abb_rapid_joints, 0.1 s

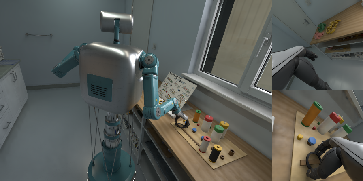R joints -27 14 23 110 -13 -74 74, 204 -513 25, 0 0 -100, 10 -99 0, 55, tips 15 10 124, 24 80 126, 6 81 126. L joints -22 47 46 125 62 -83 1, 329 482 281, 0 0 -100, -100 0 0, 96, tips 15 12 123, 21 -106 124, 4 -106 125. Torso joints 428. Base. Camera -800 -471 741, 85 31 -43, 38 -92 8
T_ROB_R: MoveAbsJ [-27.3,13.9,23.1,110.4,-12.8,-74.0,74.4], vmax, fine, tool0;
T_ROB_R: g_MoveTo 55.1;
T_ROB_R: Set_thumb [15.2,10.4,124.4];
T_ROB_R: Set_index [23.8,80.3,125.6];
T_ROB_R: Set_middle [6.3,80.8,125.5];
T_ROB_L: MoveAbsJ [-21.8,47.2,45.9,124.5,61.7,-83.3,0.8], vmax, fine, tool0;
T_ROB_L: g_MoveTo 96.0;
T_ROB_L: Set_thumb [15.1,12.0,123.1];
T_ROB_L: Set_index [21.2,-105.6,124.2];
T_ROB_L: Set_middle [4.1,-106.2,125.3];
Set_torso [427.8];
Set_base [0.0,0.0,0.0];

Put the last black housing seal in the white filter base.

T_ROB_R: MoveAbsJ [-27.3,13.9,23.1,110.6,-12.9,-74.2,74.3], vmax, fine, tool0;
T_ROB_R: g_MoveTo 39.1;
T_ROB_R: Set_thumb [15.2,19.2,123.9];
T_ROB_R: Set_index [23.8,79.1,125.6];
T_ROB_R: Set_middle [6.4,77.7,125.0];
Set_base [-0.1,-0.1,0.0];
